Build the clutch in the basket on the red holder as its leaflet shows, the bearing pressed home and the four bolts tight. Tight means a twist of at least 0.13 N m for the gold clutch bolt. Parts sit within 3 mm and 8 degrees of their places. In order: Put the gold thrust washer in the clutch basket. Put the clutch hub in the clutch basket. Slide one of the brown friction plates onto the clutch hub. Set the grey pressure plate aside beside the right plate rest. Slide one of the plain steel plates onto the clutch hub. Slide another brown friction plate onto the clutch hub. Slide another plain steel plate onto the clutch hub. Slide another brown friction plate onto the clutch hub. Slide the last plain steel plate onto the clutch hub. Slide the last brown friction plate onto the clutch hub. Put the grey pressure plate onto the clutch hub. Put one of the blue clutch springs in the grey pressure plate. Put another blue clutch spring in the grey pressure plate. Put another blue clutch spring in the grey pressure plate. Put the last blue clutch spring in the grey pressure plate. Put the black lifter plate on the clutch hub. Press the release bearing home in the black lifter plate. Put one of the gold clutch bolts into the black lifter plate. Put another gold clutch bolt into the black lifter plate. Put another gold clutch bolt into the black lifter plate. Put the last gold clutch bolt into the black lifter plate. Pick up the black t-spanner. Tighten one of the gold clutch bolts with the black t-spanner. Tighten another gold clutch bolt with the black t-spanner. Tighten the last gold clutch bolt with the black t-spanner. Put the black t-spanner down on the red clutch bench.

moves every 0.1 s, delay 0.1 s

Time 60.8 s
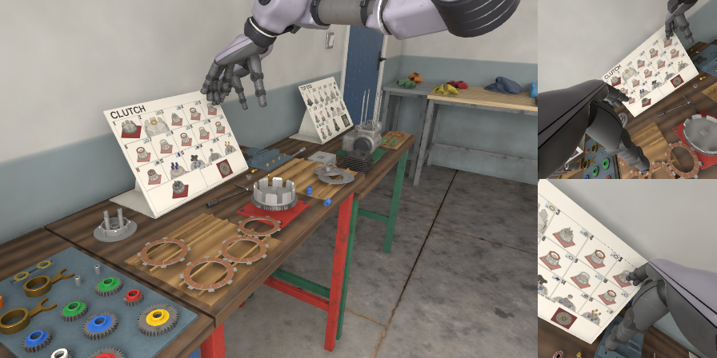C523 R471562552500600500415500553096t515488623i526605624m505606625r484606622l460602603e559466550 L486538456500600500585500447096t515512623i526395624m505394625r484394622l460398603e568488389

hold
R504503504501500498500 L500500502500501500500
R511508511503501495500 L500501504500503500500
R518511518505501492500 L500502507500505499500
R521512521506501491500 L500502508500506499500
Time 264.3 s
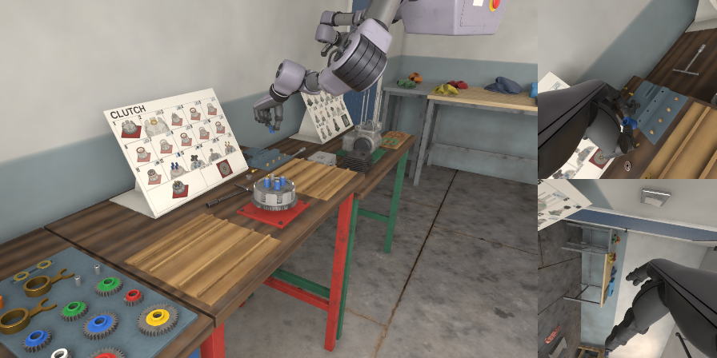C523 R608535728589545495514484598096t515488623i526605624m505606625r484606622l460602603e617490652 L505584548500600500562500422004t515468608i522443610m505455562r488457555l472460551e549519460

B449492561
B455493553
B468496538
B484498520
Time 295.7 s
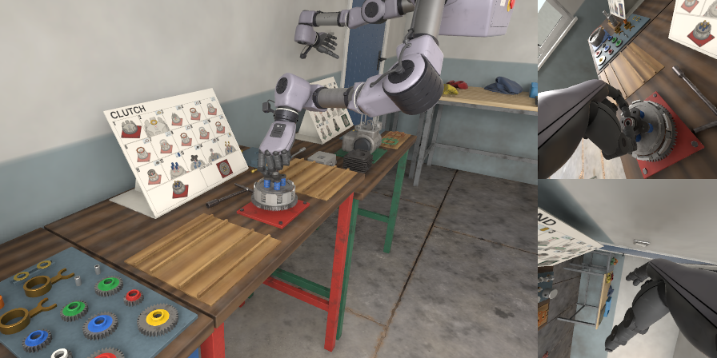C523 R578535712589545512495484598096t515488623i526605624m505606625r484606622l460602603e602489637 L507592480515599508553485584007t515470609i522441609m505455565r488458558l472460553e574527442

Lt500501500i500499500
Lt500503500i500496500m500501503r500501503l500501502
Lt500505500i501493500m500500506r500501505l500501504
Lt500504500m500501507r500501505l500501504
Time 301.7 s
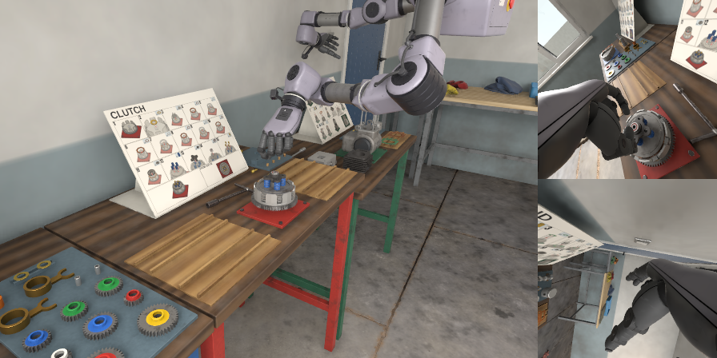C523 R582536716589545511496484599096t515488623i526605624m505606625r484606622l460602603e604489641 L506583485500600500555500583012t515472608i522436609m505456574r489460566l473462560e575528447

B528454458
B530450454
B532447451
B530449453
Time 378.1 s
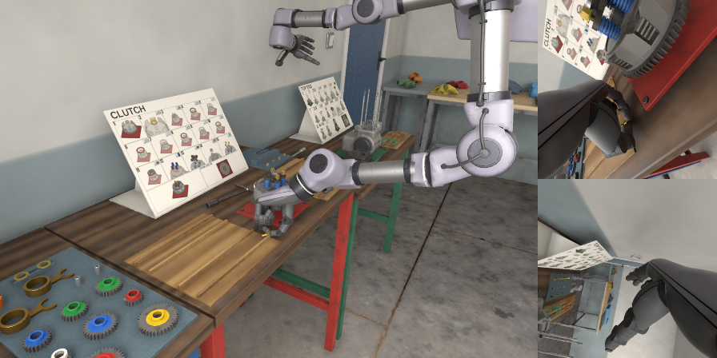C523 R546535645586545525481484597096t515488623i526605624m505606625r484606622l460602603e580489574 L502619446476591467584502446000t515466609i521447610m505457569r489460561l473462556e604552417

Lm500500497r500499497l500500498
L500495500
L501489500m500500497r500499498l500499498
L501480500
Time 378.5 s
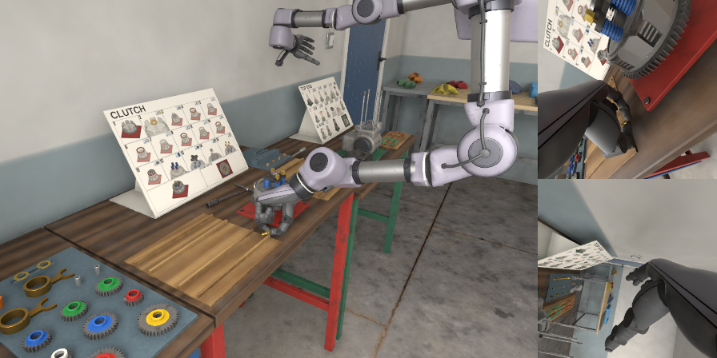C523 R546535645586545525481484597096t515488623i526605624m505606625r484606622l460602603e580489574 L502617446476591467584502446000t515466608i521447610m505457565r488459558l473462554e604552417

L500473500501499499500t502494497m500499498r500499499l500499498
L499473501503498496500
L499477503507496491500t502493497i499507496m500499499r500499499l500499499
L498474512513496485500l500499499
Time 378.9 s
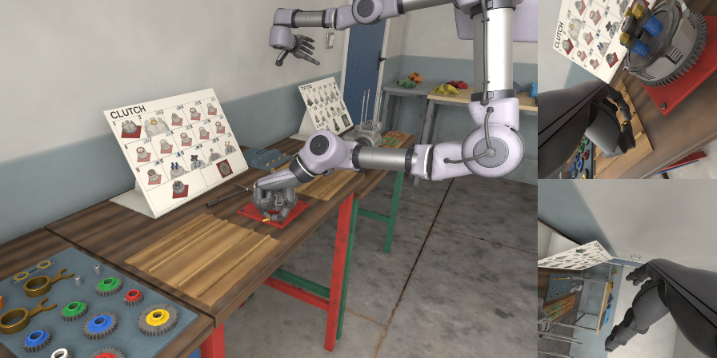C523 R546535645586545525481484597096t515488623i526605624m505606625r484606622l460602603e580489574 L503607447481593469585501448000t515466608i521447610m505456563r488458556l473461551e604551414

L498470521518498480500t502492497
L498467529521503476500
L500468532521507474500
L500474529519508473500i500504499
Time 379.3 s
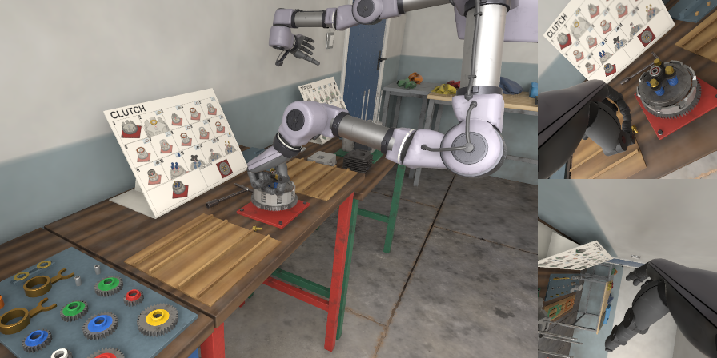C523 R546535645586545525481484597096t515488623i526605624m505606625r484606622l460602603e580489574 L503595457510599495583489446000t516461607i521451607m505455563r488457556l472460551e591548406

L499481525518508472500t501496499
L498489513512505482500i500504498
L498496504t501495498i500505497
Lt501494498
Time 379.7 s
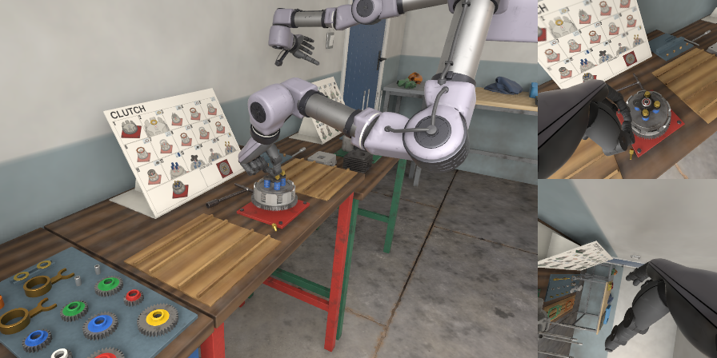C523 R545535645586545525481484597096t515488623i526605624m505606625r484606622l460602603e580489574 L504588466539591512573477435000t516461607i521452608m505455563r488457556l472460551e572543400

Lt501495498i500504498
Lt500499500i500501500
Lm500500502r500501502l500500502
Li500500499m500501503r500501503l500501503
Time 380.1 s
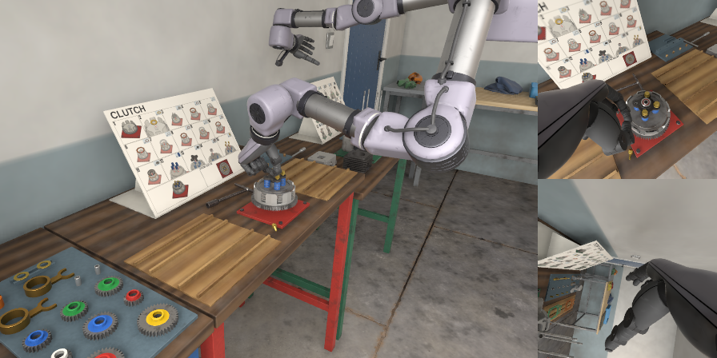C523 R546535645586545525481484597096t515488623i526605624m505606625r484606622l460602603e580489574 L504588466540591512573477435000t515461608i521451609m505455563r488457556l472460551e571542400

L500500499499497501500t500501500i500498500m500501504r500501503
L501499496498493502500t500507501i501490501m500501505r500501505l500501504
L503506493496487503500t500511501i502485501m500501507r500501506l500501505
L503516490493481504500t500511500i501485500m500500506r500501506l500501505
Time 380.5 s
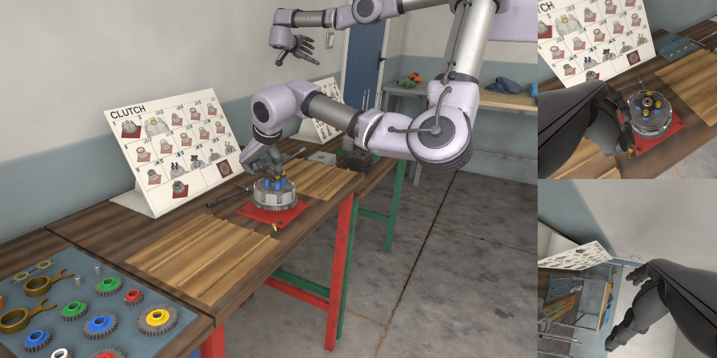C523 R546535645586545525481484597096t515488623i526605624m505606625r484606622l460602603e580489574 L504588465537592513578477441000t515465608i522445609m505457568r489459561l473461555e573542399

L503523490492479504500i501491500m500500505
L503525489492478504500t500502500i500497500
L503525488491477503500
L503524488490477502500
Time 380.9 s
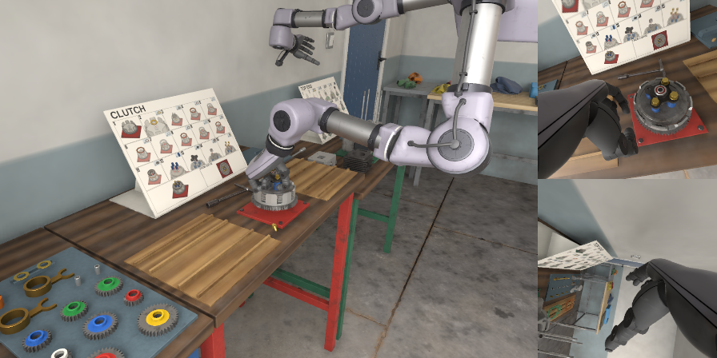C523 R546535645586545525481484597096t515488623i526605624m505606625r484606622l460602603e580489575 L505598460528595513593477471014t515473608i523433609m505457574r489460566l473462559e584548405

L503525489490477501500
L502525490490477501500
L501521492492483500500
L501519495495489500500
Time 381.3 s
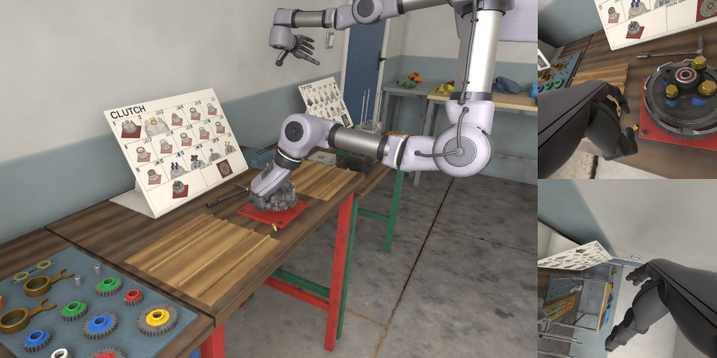C523 R546535645586545525481484597096t515488623i526605624m505606625r484606622l460602603e580489574 L506608456523597509597476506013t515473609i523434609m505457575r489460566l473462559e592552416

L500513497498495500500
L501506499499498500500
hold
hold
